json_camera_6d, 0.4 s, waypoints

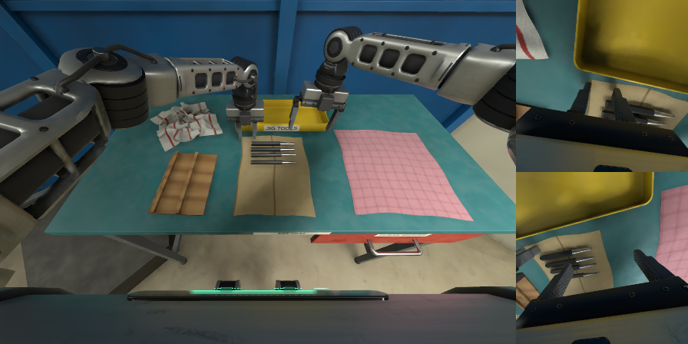R 162 -144 533, -10 61 78, 100 7 7, 110. L -38 -130 605, 0 58 82, 100 0 0, 38. Base. Head 0 55. Camera 1303, 0 -57 -82
{"right": {"position": [0.162, -0.144, 0.533], "rotation": [0.009, -0.786, 0.618, 0.995, 0.068, 0.072], "gripper": 0.110}, "left": {"position": [-0.038, -0.130, 0.605], "rotation": [-0.005, -0.817, 0.576, 1.000, -0.004, 0.002], "gripper": 0.038}, "base": [0.000, 0.000, 0.000], "head": [-0.001, 0.960]}

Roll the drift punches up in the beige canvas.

{"right": {"position": [0.154, -0.163, 0.536], "rotation": [-0.009, -0.818, 0.575, 1.000, -0.007, 0.006], "gripper": 0.110}, "left": {"position": [-0.037, -0.130, 0.606], "rotation": [-0.004, -0.817, 0.576, 1.000, -0.004, 0.002], "gripper": 0.038}, "base": [0.000, 0.000, -0.001], "head": [-0.002, 0.959]}
